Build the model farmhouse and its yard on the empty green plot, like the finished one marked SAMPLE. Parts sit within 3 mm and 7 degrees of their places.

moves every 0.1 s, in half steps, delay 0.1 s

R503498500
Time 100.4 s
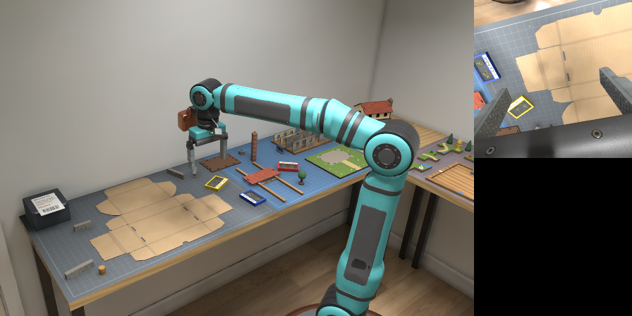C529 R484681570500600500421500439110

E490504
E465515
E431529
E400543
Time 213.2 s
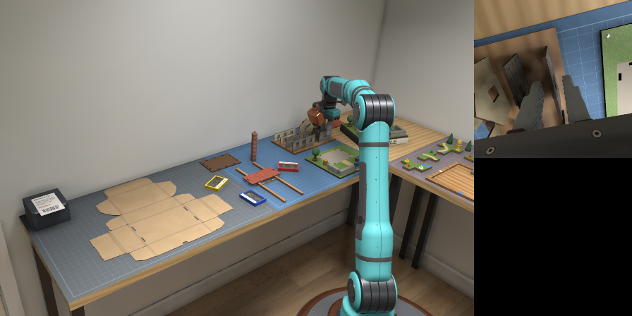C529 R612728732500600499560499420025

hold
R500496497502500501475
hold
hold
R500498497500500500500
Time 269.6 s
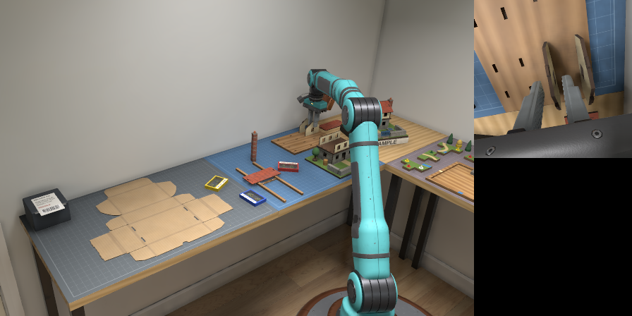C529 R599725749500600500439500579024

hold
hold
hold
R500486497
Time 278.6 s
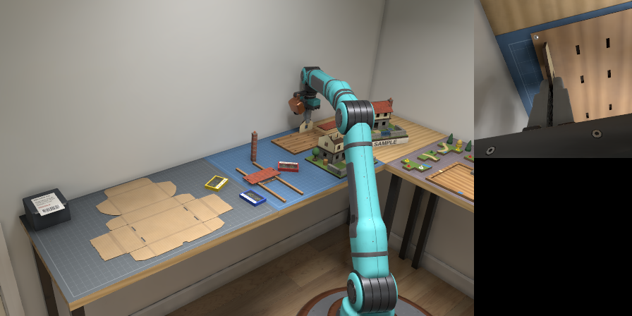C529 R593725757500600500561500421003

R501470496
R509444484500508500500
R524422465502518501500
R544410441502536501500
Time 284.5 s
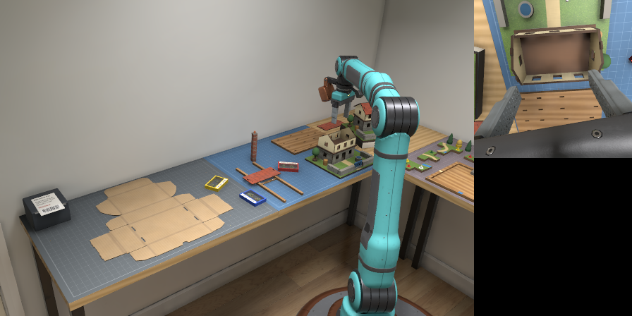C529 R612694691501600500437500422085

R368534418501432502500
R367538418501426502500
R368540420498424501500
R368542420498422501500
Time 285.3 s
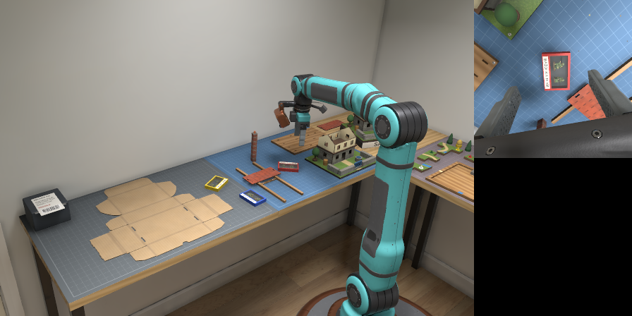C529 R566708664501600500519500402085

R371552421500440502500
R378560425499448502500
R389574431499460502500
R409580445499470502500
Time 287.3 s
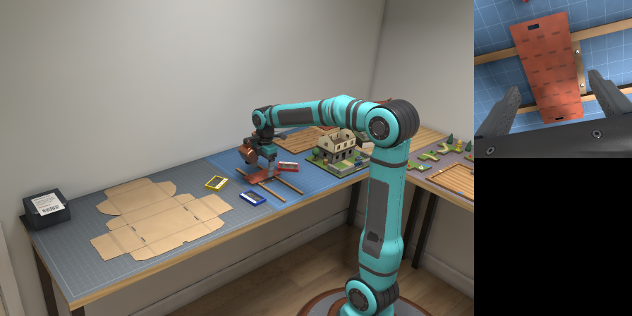C529 R534732645500600500560500420085

R501524498
R501520498
R501514498
hold
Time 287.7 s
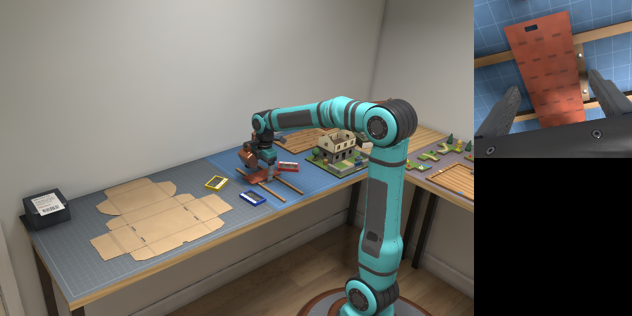C529 R534736645500600500560500420085

R501502498
hold
hold
R501498498500500500471
hold
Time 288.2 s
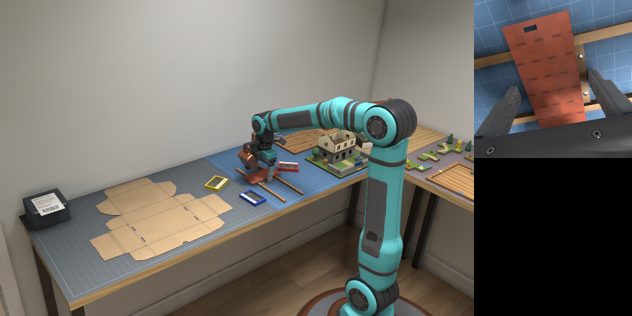C529 R534736645500600500560500420083

hold
hold
R500486500
R502468501
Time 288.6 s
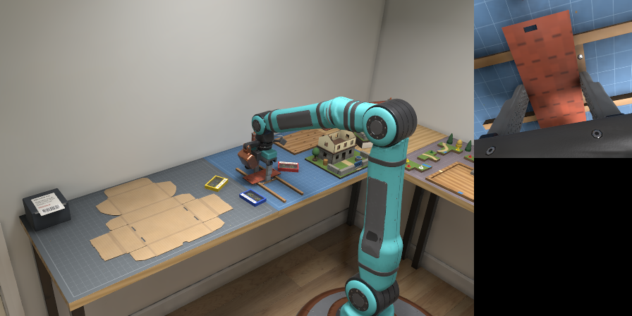C529 R534736645500600500560500420063

R514444511503510502490
R535424529505528504500
R559420548508550506500
R573430563511566505500
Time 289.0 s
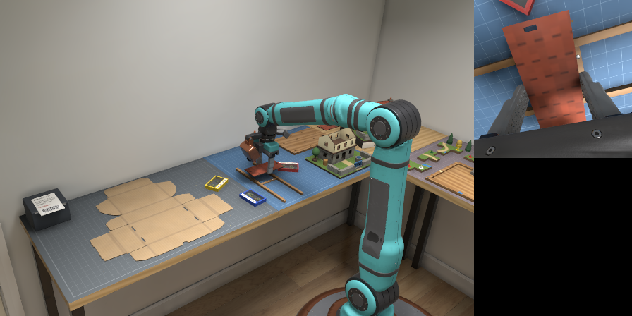C529 R539725650498600502549503413063

R578446566514576503500
R577458565516582503500
R572466561516584501500
R568472557516584499500
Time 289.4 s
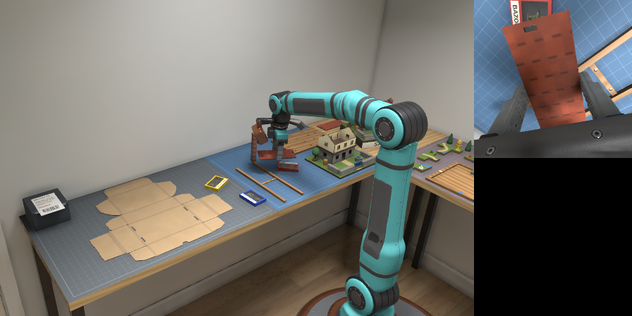C529 R552717661499599511503511401063

R564478554516584496500
R563480550518584494500
R562480547517584492500
R561480544516582490500
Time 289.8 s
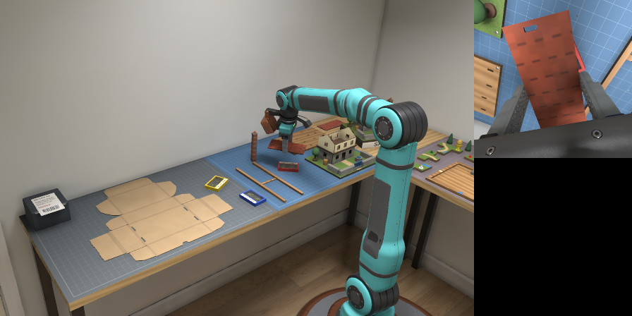C529 R563714670509598518455520413063

R561482543512582489500
R560484541511584488500
R560482540509584486500
R561482540509584484500
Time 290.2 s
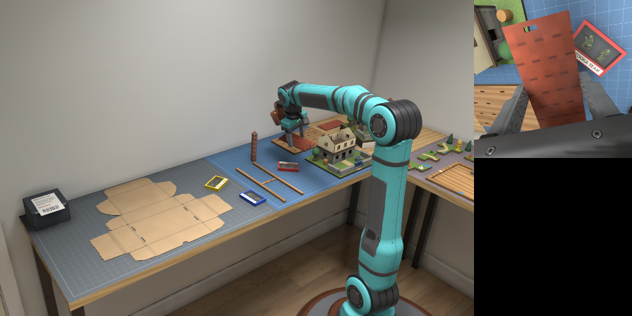C529 R573711678524596516420529447063

R561482538507584483500
R560482537504584482500
R561480538502584482500
R563478540502582482500
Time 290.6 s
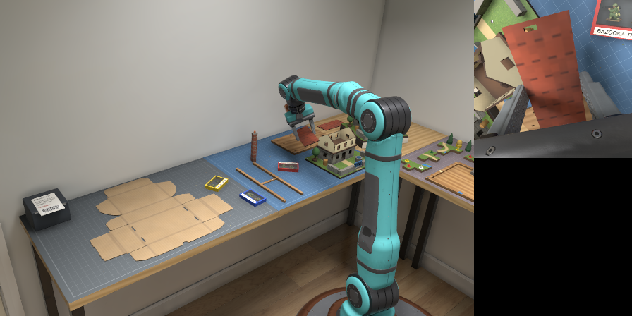C529 R584708685538592503408538492063

R565478542499582484500
R568478543497582484500
R570480545493584485500
R577482548491584484500
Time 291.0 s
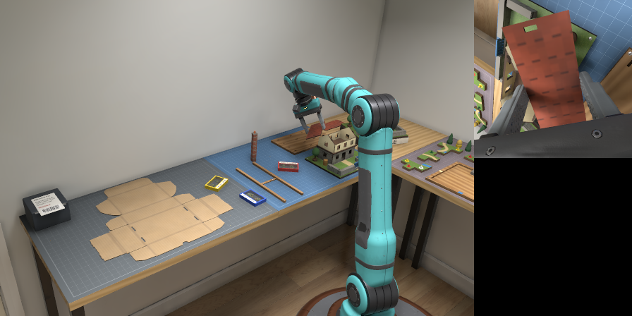C529 R596704693542589481419546536063

R580488545490578487500
R579500536491568489500
R566514519493550491500
R547526499494532494500
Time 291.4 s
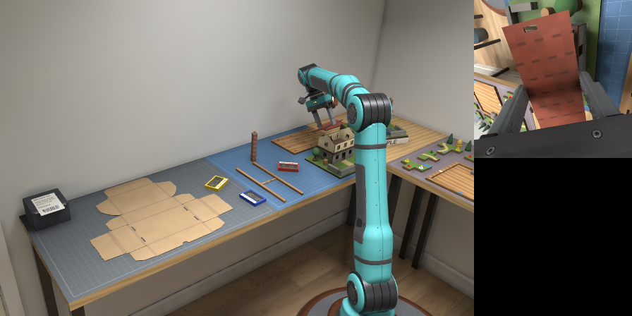C529 R609704700535584459444554563063

R528526490
R512516489
hold
hold
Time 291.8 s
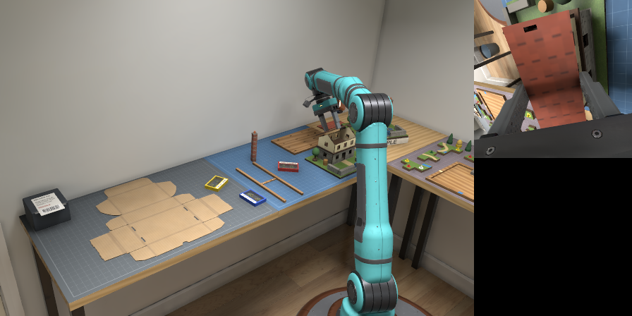C529 R613708698533583456449555566063

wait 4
R500496497
hold
hold
R501498496501502498500
R501500496
R502502494
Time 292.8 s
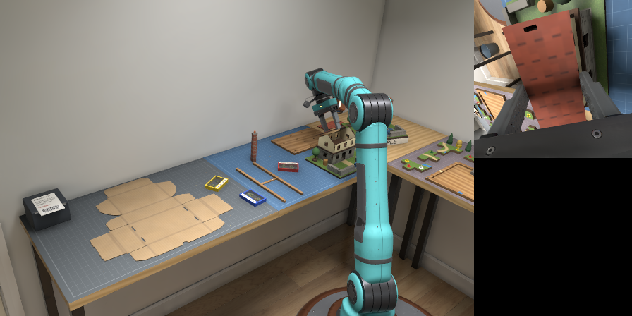C529 R613708698533583456450555567063

R502502494
R502502494
R502502494
R502504494
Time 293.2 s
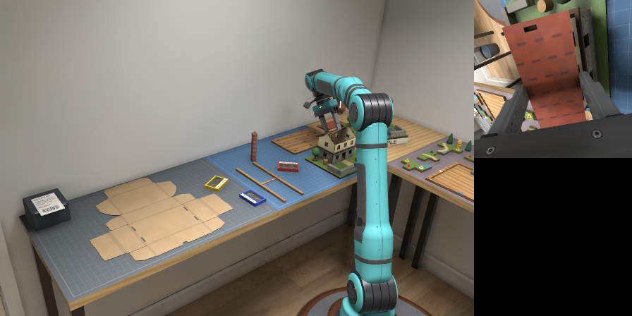C529 R613709698533583456450555567063

R502506494
hold
R501500496
hold
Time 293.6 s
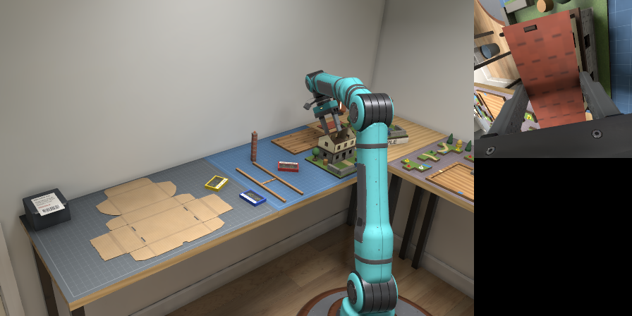C529 R613710697534583456450555566063

hold
R501500496502500501512
hold
hold
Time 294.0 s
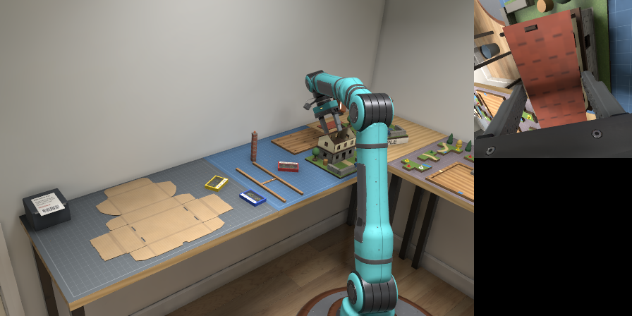C529 R614711697533583456450555567075

R500496497
R495488504
R489472512
R484460535502500501509
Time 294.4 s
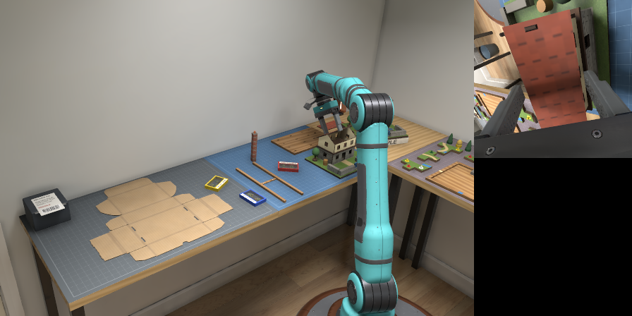C529 R613709698533584456450555567075

R479454567506500505500
R480460603511500508500
R483476632516500512500
R491490648521502516500
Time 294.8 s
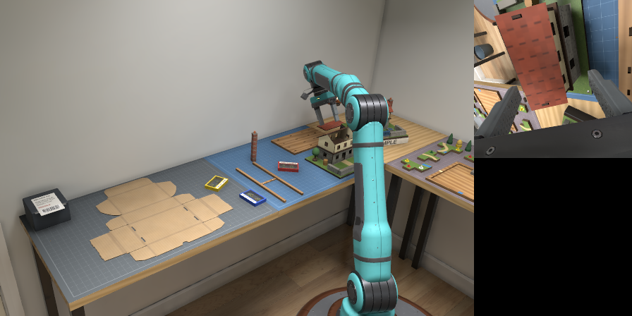C529 R609702714530587461447549570084

R497502656524502518500
R510506656527500520500
R524510655530500523500
R539510652532500521500
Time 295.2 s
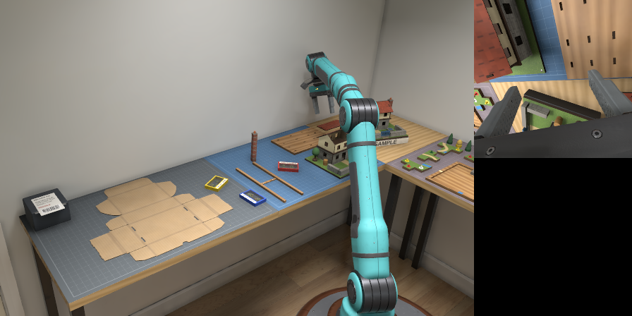C529 R610703741519595474443532576084

R552508647532500521500
R566512642530500520500
R575518636527500520500
R573536622524502518500
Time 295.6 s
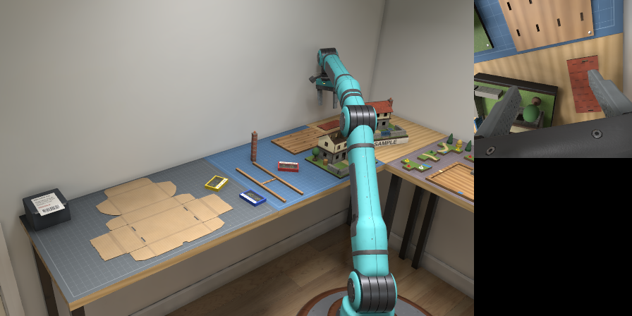C529 R620706766507599491440511580084

R564560601518502513500
R545586571514500508500
R526610539
R511608516
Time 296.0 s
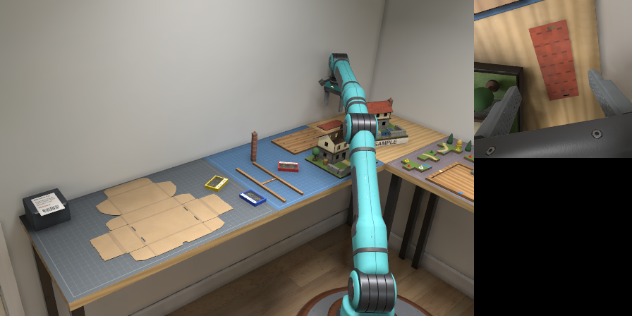C529 R629720781500600499440501580084

R504590501
R501558498
R500528497
R500508497
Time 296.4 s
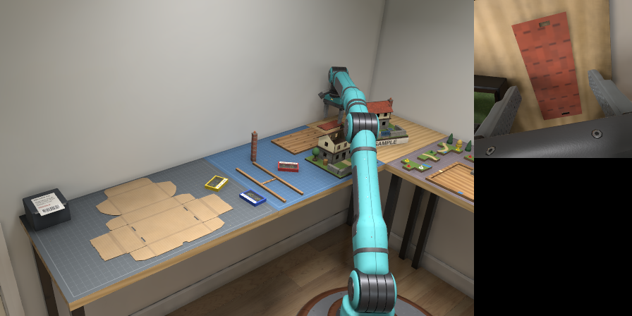C529 R630732782500600500440500580084

hold
hold
R501504496
R501512496502502501500
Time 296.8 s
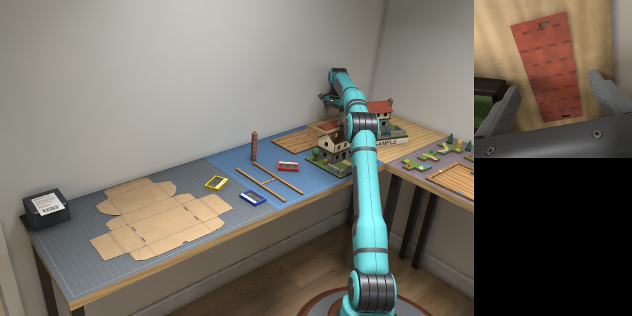C529 R630733782500600500440500580084

R501520496
R501522498
R500518497
R500512497
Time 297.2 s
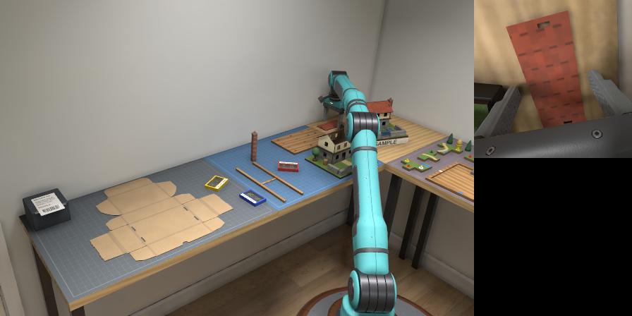C529 R630737782500600501441499581084

R500504497
hold
hold
R500496497500500500471
hold
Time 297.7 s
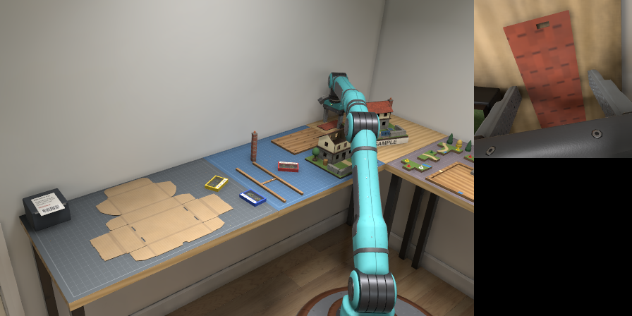C529 R630738781500600501441499581084

hold
hold
R500494497
R500476497
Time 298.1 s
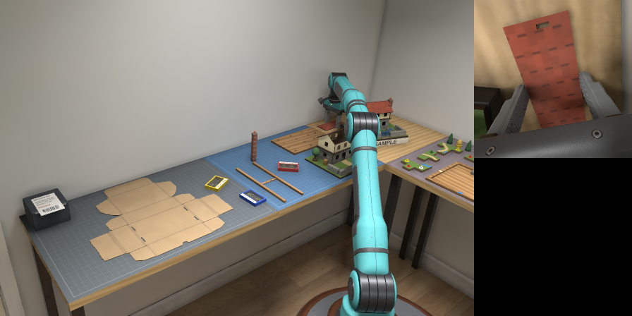C529 R630738781500600501441499581063

R500450497
R500410497
R500378497
R500354497
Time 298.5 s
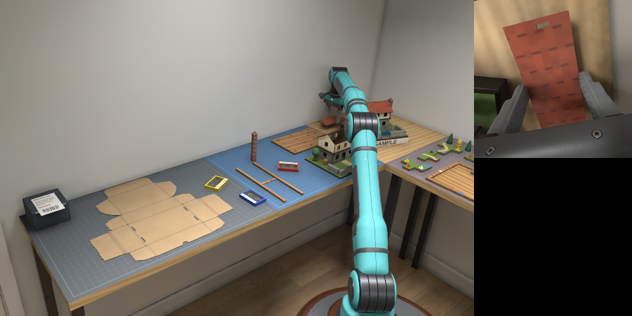C529 R630726782500600501441499581063

R501346496
R500356490
R500374480502500501500
R500408460505500504500
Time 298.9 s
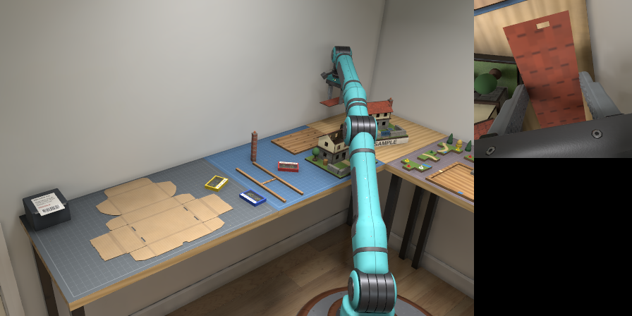C529 R630701781500600501441499581063

R500436443506500505500
R499454430508498506500
R498466424508498506500
R497478416510500507500
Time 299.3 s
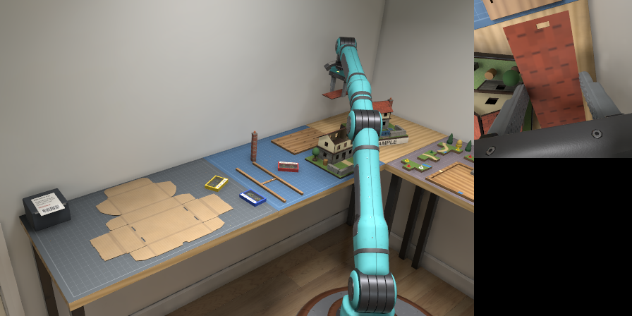C529 R630692770496600505440494580063

R496484405513500510500
R496486395514500511500
R496490385518500513500
R496496378519500514500
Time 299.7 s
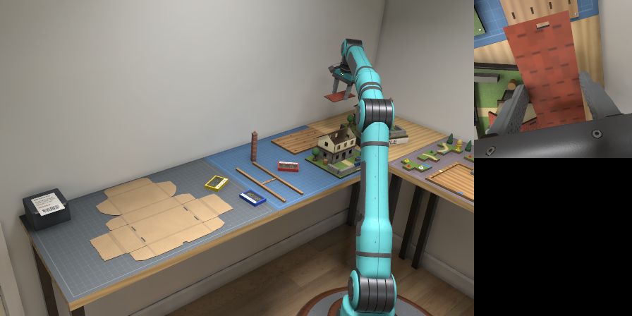C529 R629690754490599513441484579063

R498502366522500517500
R496502358522500517500
R496504352524498518500
R495506346524498518500
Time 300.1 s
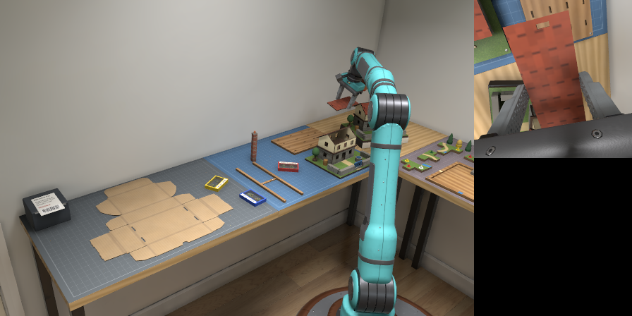C529 R629691730480594526443467576063

R496508345522498517500
R494510342521500516500
R492518346518500513500
R489528349516500512500
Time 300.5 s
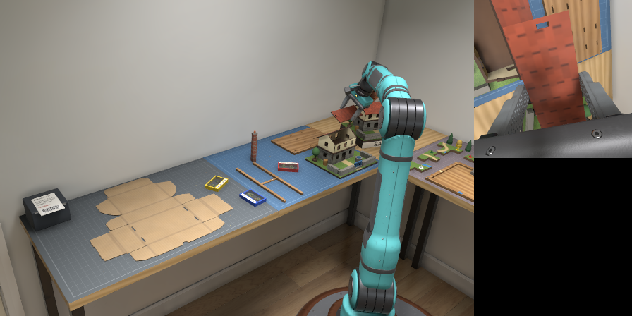C529 R628694703471588538447452570063

R485540371513500510500
R479554401510500507500
R477558445
R476556482
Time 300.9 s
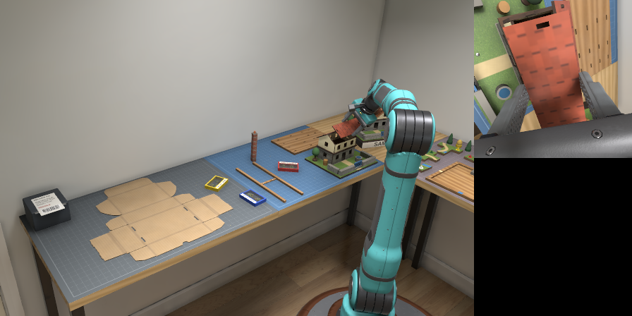C529 R624702685467583544450445566063

R483538502
R491520506
R497504500502500501500
hold
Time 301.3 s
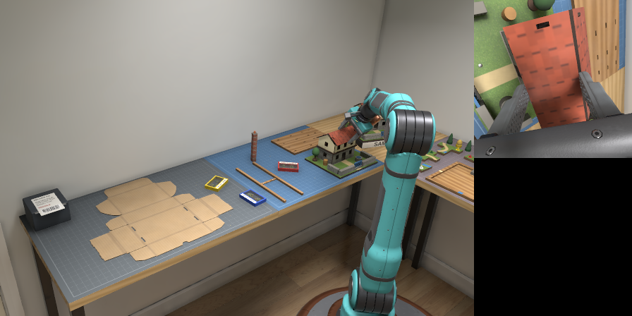C529 R622708686466583544450445566063

hold
R498498499
R498500499
R497502500
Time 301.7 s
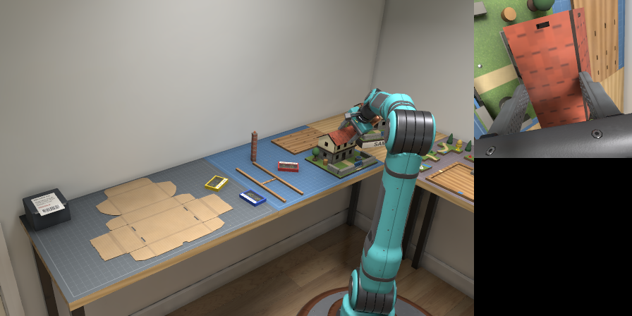C529 R622708686466583544450444566063

R497502500
R497502500
R497504500
R497504500
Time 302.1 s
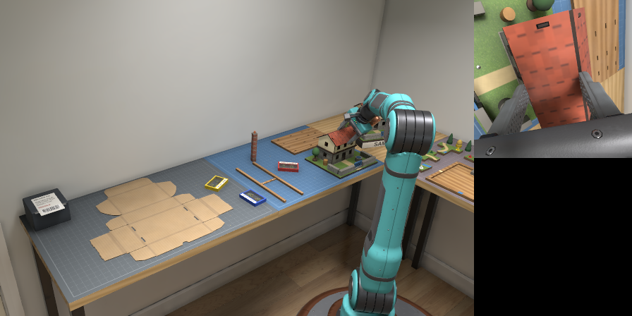C529 R622709686466583544450444566063

R496504502
R497502500
hold
hold
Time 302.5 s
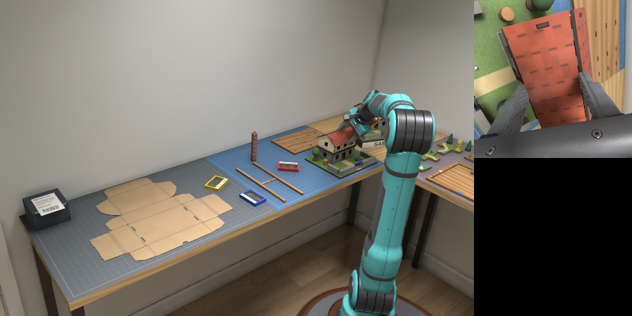C529 R621710687466583545450444566063

R500500497500500500512
hold
hold
hold
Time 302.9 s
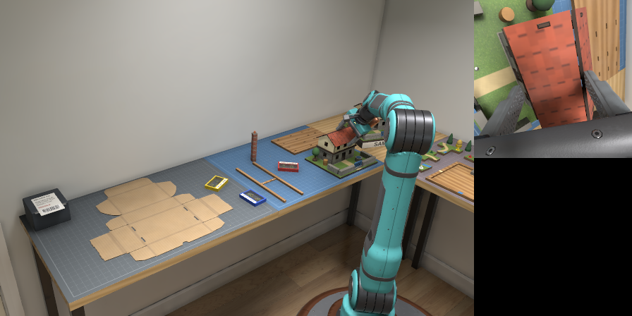C529 R621710686466583545450444566075

R500494497
R506480489
R508462479500500500465
R497442470498500499500
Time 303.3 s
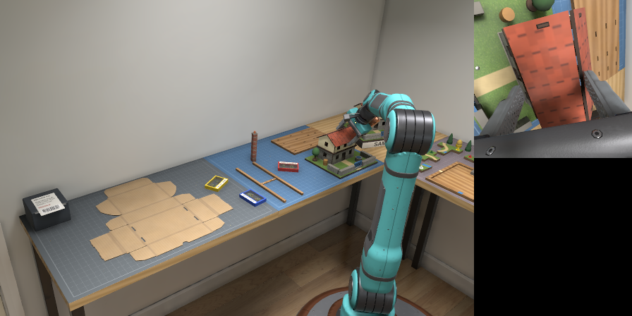C529 R622708685466583544450444566070

R473434467495502496500
R428438473490504493500
R388450479487506490500
R361466487482506487500
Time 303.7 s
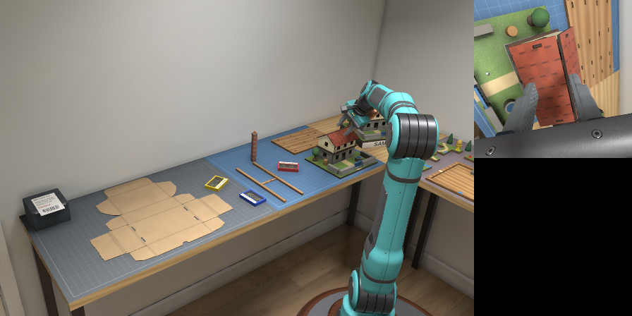C529 R612698681470586541449449570040

R350476492481508486500
R346486499477510484500
R345490499474510485500
R345494502472510484500
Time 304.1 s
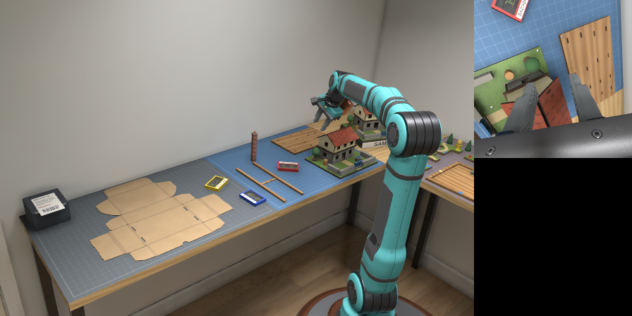C529 R586695680481593531449464578040

R344494502470512483500
R344494502470512484500
R344494500472512485500
R343496501473510487500
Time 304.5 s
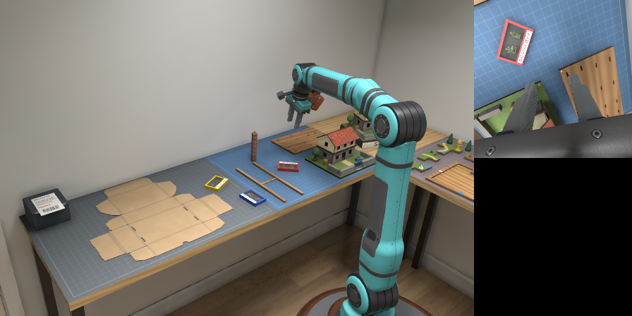C529 R559694681492599515453483587040

R344498502476508489500
R354508503480506492500
R371520502483504494500
R411534500488504496500
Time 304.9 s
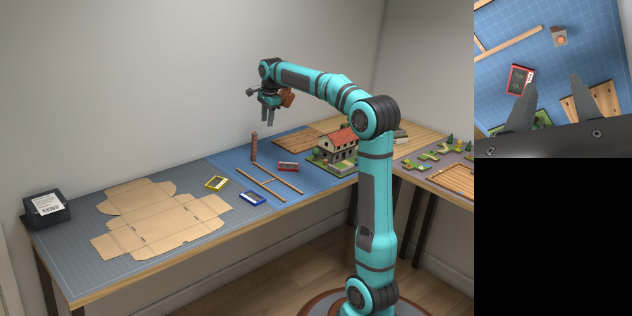C529 R533695682500600503456497590040

R449540500
R480528499
hold
hold
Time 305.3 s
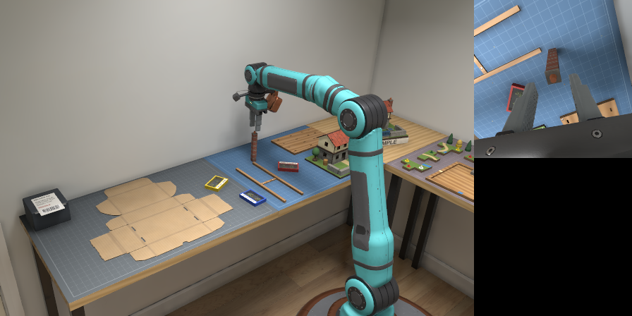C529 R527700682500600500457500590040

R501500498
hold
hold
hold
hold
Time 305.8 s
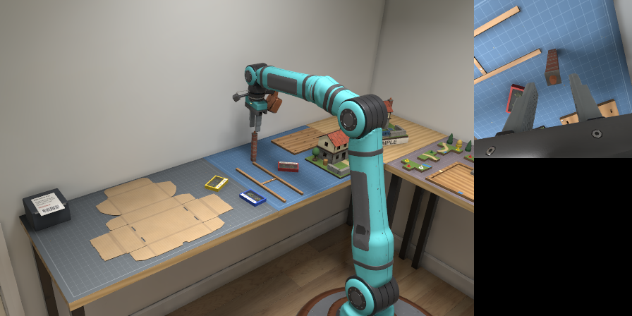C529 R527701682500600500457500590040

R503498499
hold
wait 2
R501506498
R499516497
